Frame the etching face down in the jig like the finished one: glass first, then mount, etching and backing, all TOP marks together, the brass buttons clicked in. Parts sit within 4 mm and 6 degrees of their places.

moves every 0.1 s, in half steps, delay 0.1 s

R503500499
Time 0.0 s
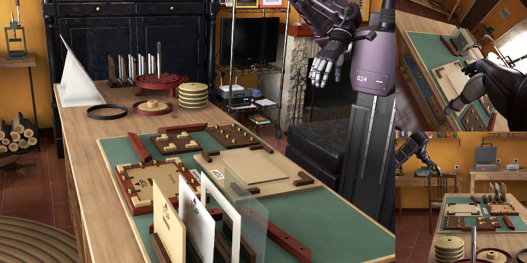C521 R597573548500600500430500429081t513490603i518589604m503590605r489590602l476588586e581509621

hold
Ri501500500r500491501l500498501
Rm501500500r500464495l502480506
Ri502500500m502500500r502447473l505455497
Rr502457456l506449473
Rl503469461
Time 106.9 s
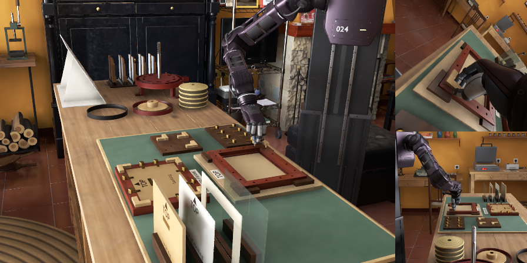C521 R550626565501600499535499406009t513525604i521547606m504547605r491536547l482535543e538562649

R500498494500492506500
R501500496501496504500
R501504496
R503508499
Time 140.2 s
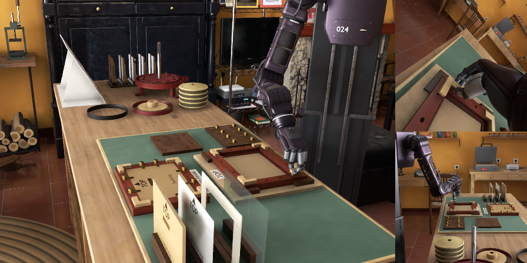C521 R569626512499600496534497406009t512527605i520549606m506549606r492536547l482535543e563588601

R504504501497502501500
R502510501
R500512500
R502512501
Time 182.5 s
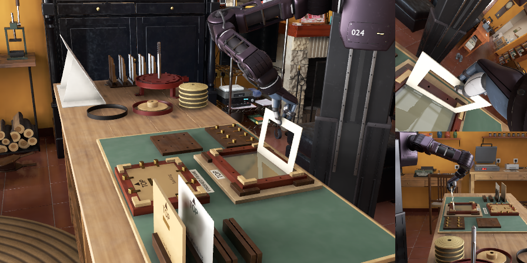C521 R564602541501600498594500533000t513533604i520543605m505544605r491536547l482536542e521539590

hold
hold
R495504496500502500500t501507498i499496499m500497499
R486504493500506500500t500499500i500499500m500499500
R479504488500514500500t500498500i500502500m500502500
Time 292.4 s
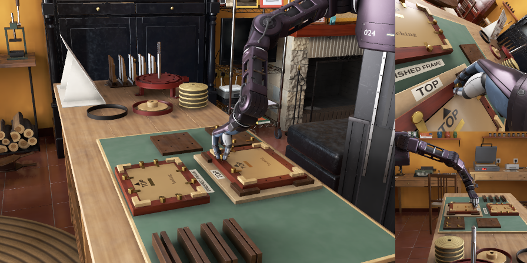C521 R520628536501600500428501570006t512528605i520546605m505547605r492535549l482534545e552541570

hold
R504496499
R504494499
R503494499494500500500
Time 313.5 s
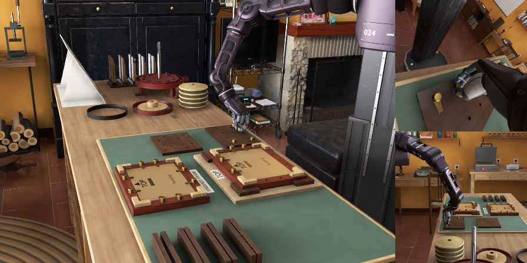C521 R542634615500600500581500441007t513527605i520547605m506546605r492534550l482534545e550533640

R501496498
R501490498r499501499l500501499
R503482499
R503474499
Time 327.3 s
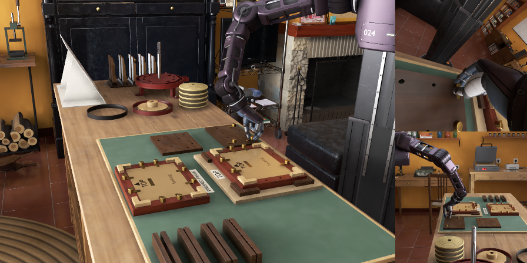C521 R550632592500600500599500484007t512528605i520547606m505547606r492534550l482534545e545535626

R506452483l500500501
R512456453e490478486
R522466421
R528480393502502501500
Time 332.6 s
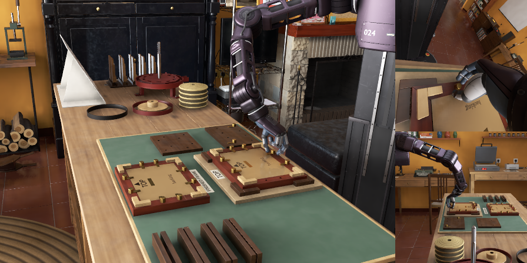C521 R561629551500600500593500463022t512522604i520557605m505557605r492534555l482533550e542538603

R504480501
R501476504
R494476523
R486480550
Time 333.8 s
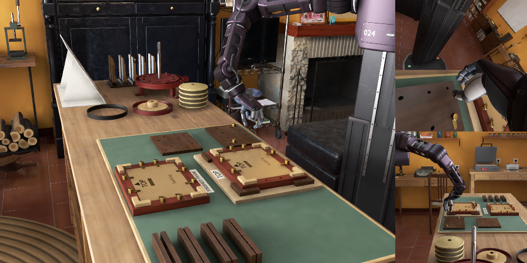C521 R546623599500600499591499459022t512522604i520557605m505557605r492534555l482533550e548528639

R463502627502504501500
R466506613
R474518590
R480530567
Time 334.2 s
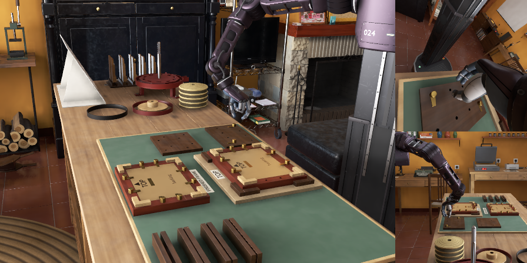C521 R539624622500600500590500457022t512522604i520557605m505557605r492534555l482533550e552527646

R489536536500500500500
R495534513
R500522500
hold
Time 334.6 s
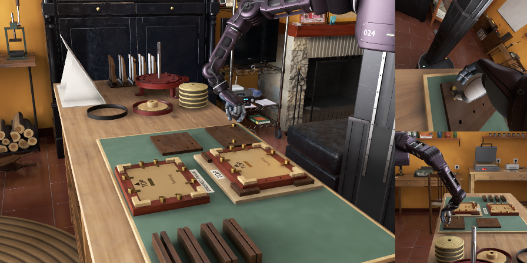C521 R538631627501600499590499457022t512522604i520557605m505557605r492534555l482533550e551532642

R503500499
hold
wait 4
R501498496
hold
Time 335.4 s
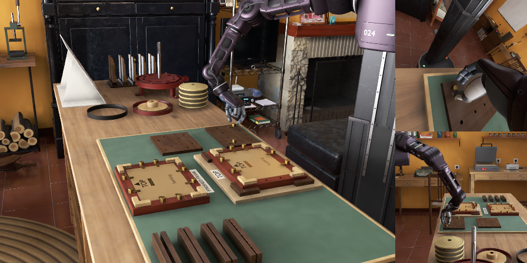C521 R538631627500600499590499457022t512522604i520557605m505557605r492534555l482533550e551532642

hold
hold
R499502497502498501500
R497506497502494501500
R499510497
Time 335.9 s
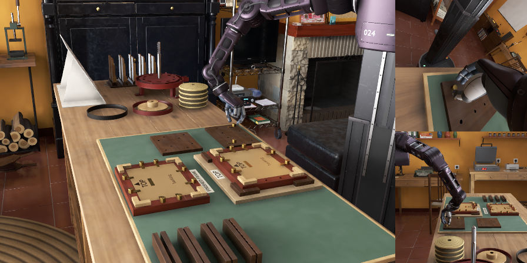C521 R537631627500600500591500459022t512522604i520557605m505557605r492534555l482533550e551533641

R501512498
R503512499
R503512499
hold
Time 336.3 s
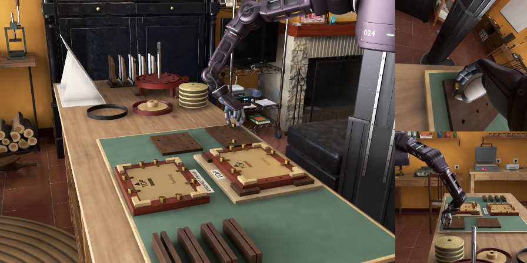C521 R537634627500600500592500460022t512522604i520557605m505557605r492534555l482533550e550535639

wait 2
Rt501504499i499498499m500498499r500500499l501500499
Rt501506499i499497499m500497499r500500497l501500498
hold
Ri500499500l500500498
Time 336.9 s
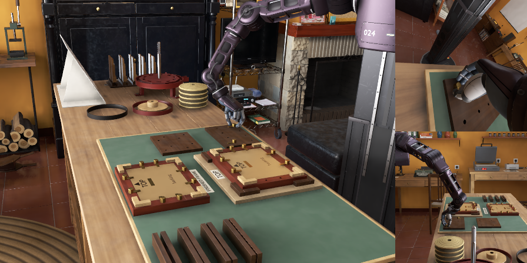C521 R537635627500600500591500460016t513526603i519555604m505555604r492534553l482533549e550536639

Rt499500501i501499501m500497501r500500503l500500502
Rt499500501i501499501r500500503
R503500499t499501501i500497501m500497501
Rt500503500i500496500m500496500
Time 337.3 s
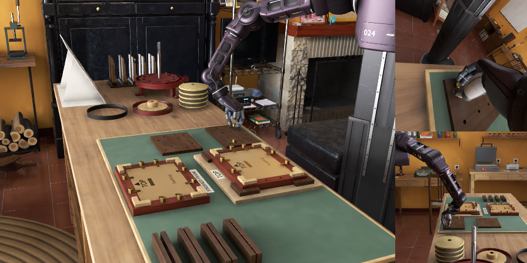C521 R537635627500600500591500460013t513527604i520553605m505552605r492534555l482533550e550536639

Rt500504500i500495500m500495500
R501500498t500499500i500494500m500495500
Rt500499500i500494500m500495500
Ri499493500m501500500
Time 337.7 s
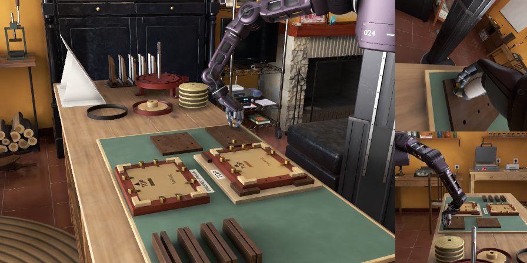C521 R537634627500600500591500460009t513527605i521550606m505547606r492534556l482533550e550536639

Rt500501500i499493499m500499500
Rt501507498i499496498m500498498r500500499l500500499
Rt501509498m500496498r500500497l500500498
Rt501510498i499496498
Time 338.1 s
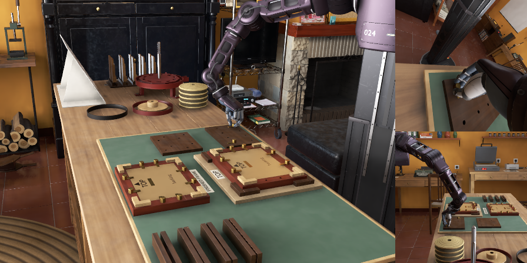C521 R537634627500600500591500460007t513527604i521548606m505546605r492534554l482533549e550536639

Rt501508498i499494498l501500498
Rr500500498l501500498
Rm499496499r500500498
hold
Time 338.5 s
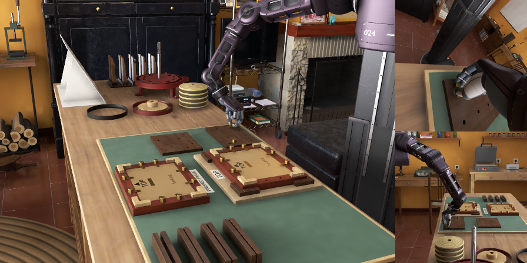C521 R537634626500600500591500460006t513528604i521548606m505546605r492534551l483533547e550536639

Ri498494498r500501498l500500498
hold
hold
R500496500
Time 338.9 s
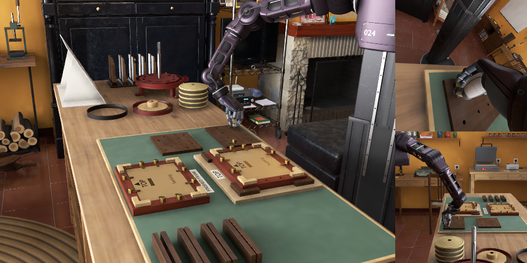C521 R537634627500600500591500460006t513528604i521548606m505545605r492535550l483533545e550536639

R501492498t500507498r499501499l500501500
R503484499
R503474497
R503460491500502500500
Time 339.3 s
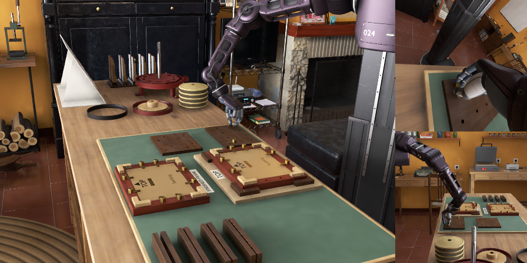C521 R537632627500600500592500460006t512528604i521548606m505545605r491535549l482534545e550533641

R506448477500506500500
R513454441500516500500e504466518
R519466405500528500500e497476503
R523482377500540500500
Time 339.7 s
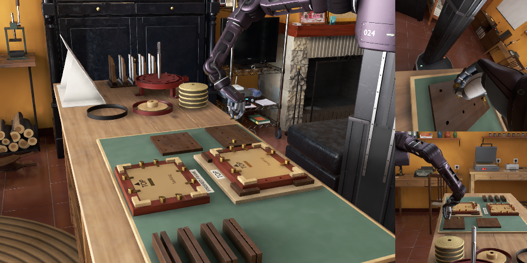C521 R539623616500600500587500451006t512528604i521548606m505545605r491535549l482534545e551527645

R525492365500548500500
R527498361500554500500
R527500359498558499500
R527500359497562501500
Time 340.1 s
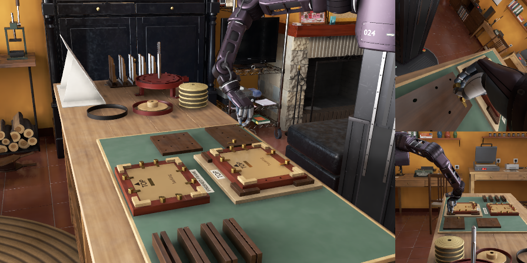C521 R544623590500600501564501423006t512528604i521548606m505545605r491535549l482534545e549527640

R527500361499562502500
R529500360500564500500
R530500358498564499500
R527498359496562501500e463472349
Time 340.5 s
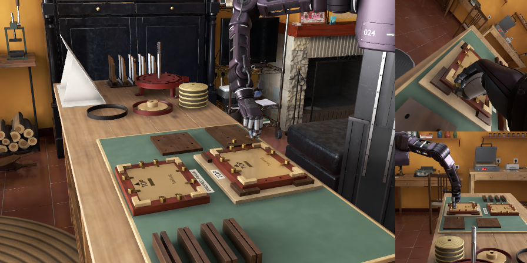C521 R550623558501600500521500402006t512528604i521548606m505545605r491535549l482534545e542526623

R523496364497560501500e479480350
R524498368501560503500e497502367
R526500367501558503500e510524384
R526502373499550502500e517538404
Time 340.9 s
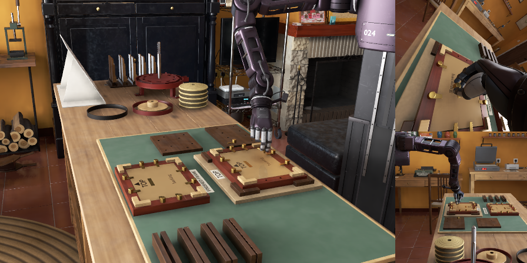C521 R554623535500600500486500401006t512528604i521548606m505545605r491535549l482534545e540525595

R525502384499542502500e523550425
R521502399500534500500e524548439
R517506417500526500500e525548454
R513510439498518499500
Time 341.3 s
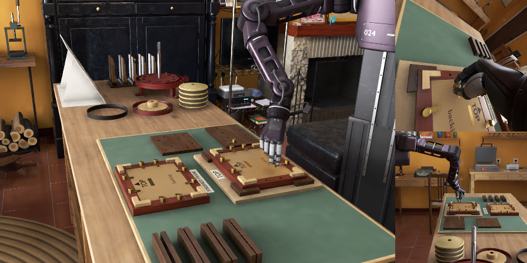C521 R558623515500600501462501407006t512528604i521548606m505545605r491535549l482534545e545534581

R510512461497512501500
R505508481497508501500
R503506492
hold
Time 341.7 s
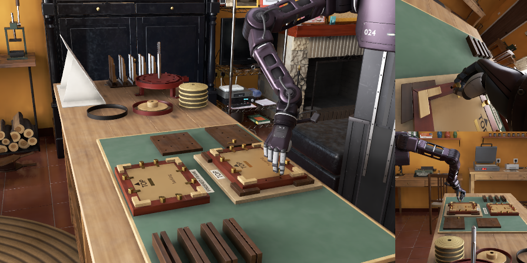C521 R559626509500600500456500410006t512528604i521548606m505545605r491535549l482534545e547538577

R503500499
hold
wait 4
R503498503
hold
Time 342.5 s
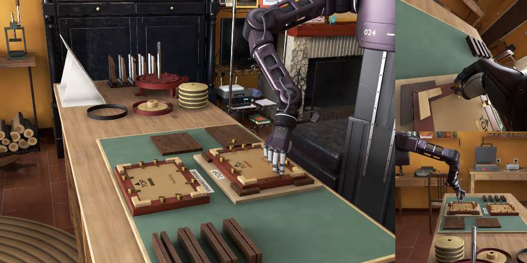C521 R559626509500600500456500410006t512528604i521548606m505545605r491535549l482534545e548538578

hold
hold
R503502499500502500500
R503504499500508500500
R502506501500510500500
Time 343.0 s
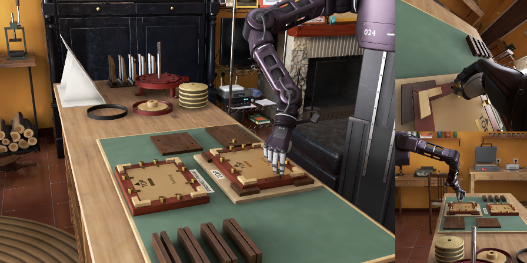C521 R559626509500600500454500411006t512528604i521548606m505545605r491535549l482534545e548539578

R502508501
R502510501
R503510499
R502498501i498494498m501499499l500501499
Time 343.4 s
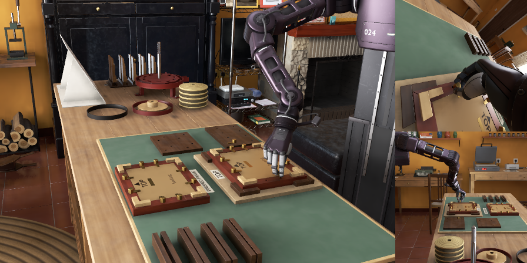C521 R559627509500600499452499412006t512528604i521548606m505544605r491535549l482534545e548540577

hold
hold
hold
hold
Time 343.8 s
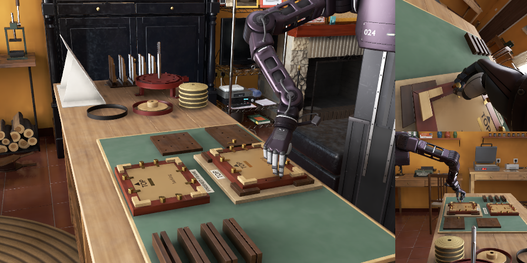C521 R558627509500600500452500412006t512528604i520548606m506546605r491535549l482535544e548540578

hold
R503496499
R503494499
R503492499500504500500
R503494497500512500500
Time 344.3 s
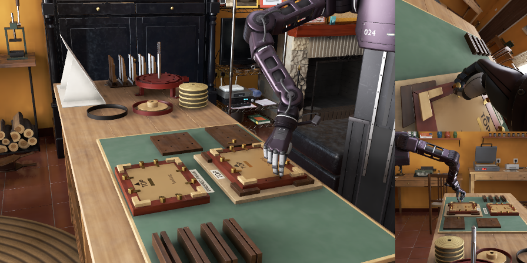C521 R558626509500600500451500413006t512528604i520548606m506546605r491535549l482535544e548539578

R505498498500514500500
R505502498
R503504499
R502506501
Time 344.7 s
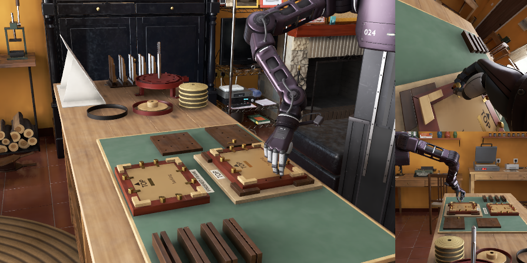C521 R559626509500600500446500416006t512528604i520548606m506546605r491535549l482535544e549540577

R502510501
R502510501
R503508499
R503506499499500502500
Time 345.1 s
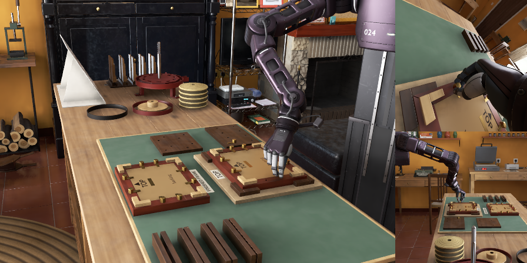C521 R559628509500600500446500416006t512528604i520548606m506546605r491535549l482535544e549542577

hold
Rt502508498i499494498
hold
hold
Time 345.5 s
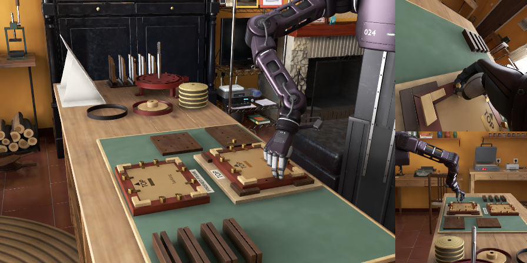C521 R559629509499600499446499416006t512528605i520548606m506545605r491535549l482535544e549542577

R503502499500508500500
R502502501500514500500t501506499i499496499m500498500
R502502501500512500500t500502500i500499500m500499500
Rt500499500i500501500m500501500
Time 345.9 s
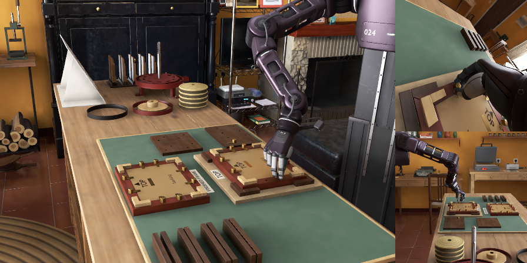C521 R559629509500600499441499419007t512527605i521548606m506545605r491535549l482535544e550543577

Rt500497500i500503500m500504500
Rt500495500i500505500m500506500
Rt500492500i499511499m500512500r500499502l500499502
Rt501492500i500511499m500508500r500498503l500499503
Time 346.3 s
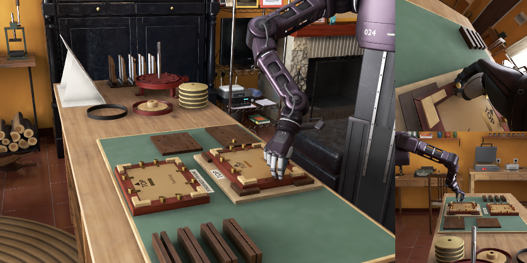C521 R559629509500600499440499420014t512524605i520551606m506550605r491535549l482535544e550544577

Rt501493499i499508499r500499502l500500503
Ri500501500r500500502l500500502
Ri500497500r500500502
R503498499t500502500i500501500m499499500r500500504l501499503
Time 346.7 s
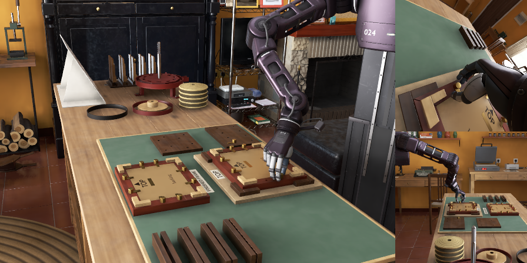C521 R559629509500600500440499420029t513517604i520559605m506557605r491534552l481534547e550544577

R503492499t500509500i500499500m499497499r500500502l501499501
R503486499t500509499r500501498l501500499
R502480501t500507499r500500498
R502476505500498500500t500499501i500498500m500502501r500500502l500500501e490478503
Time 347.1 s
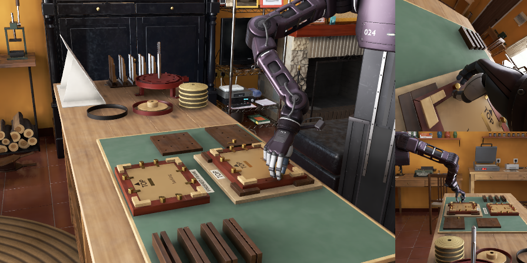C521 R559628509500600499440499420019t513524603i520558605m505554604r491534553l482533548e549542577

R495474526500490500500t500500501m500501501r500499502
R486478552500478500500t500497501m500502501r500500502
R473486586502460501500
R466492611502444501500
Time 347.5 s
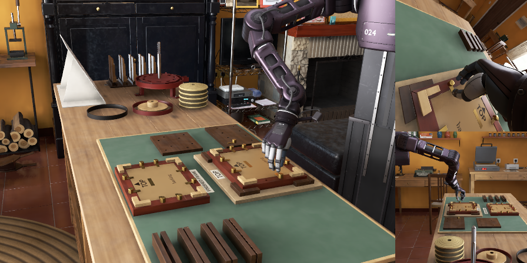C521 R556623516500600499449499414020t513523604i520557605m505556605r492534555l482533550e544536587

R460496628500430500500
R462498629500422500500
R463500627500418500500
R462500624502418501500
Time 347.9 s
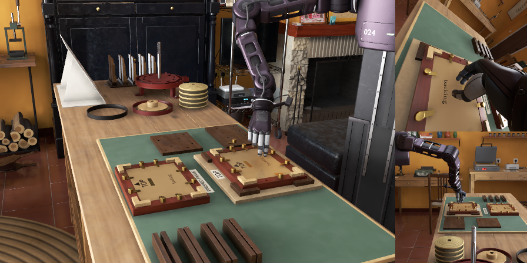C521 R548623544499600499502499400021t513522604i520556605m505556605r492534555l482533550e540528609

R461500626503416499500
R459498626503418499500e506490553
R458502627503424499500e514516567
R461508626502434501500e518532564
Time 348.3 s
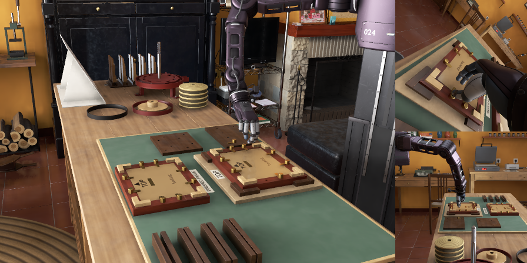C521 R541622565500600499549499413022t513522604i520556605m505556605r492534555l482533550e542525621

R468520606502448501500e516538540
R474530578502464501500e513540517
R487536542502482501500
R495534515502494501500
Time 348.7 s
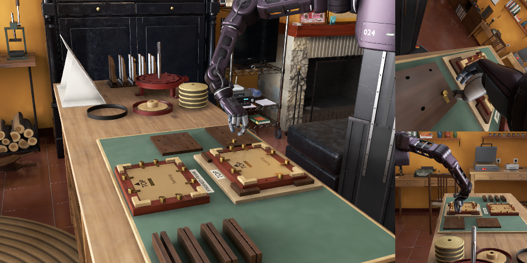C521 R534628585500600499575500434022t513522604i520556605m505556605r492534555l482533550e544532627

R500522500
R503512499
hold
hold
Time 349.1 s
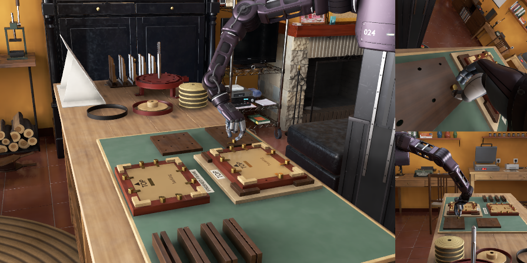C521 R534631586500600500575500434022t513522604i520556605m505556605r492534555l482533550e544535625

hold
R501498498
hold
R503500499500496500500
R504504499
R503510499500496500500
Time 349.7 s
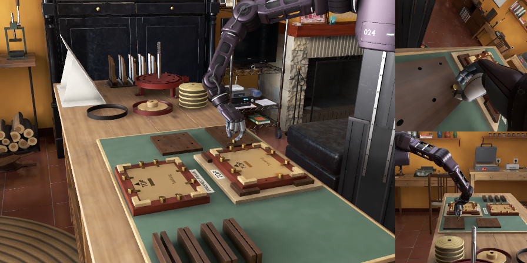C521 R534631586500600500576500435022t513522604i520556605m505556605r492534555l482533550e544535624

R503512499
R503512499
R502510501
R502506501
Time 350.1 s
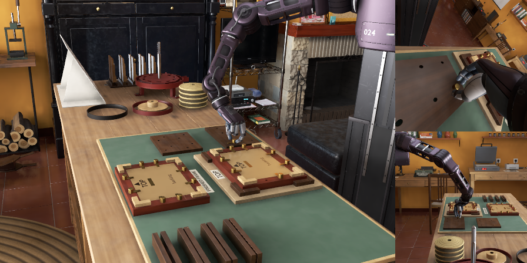C521 R534634586500600500577500436022t513522604i520556605m505556605r492534555l482533550e545537623

R503502499
hold
Rt500505500i500496500m500495500
hold
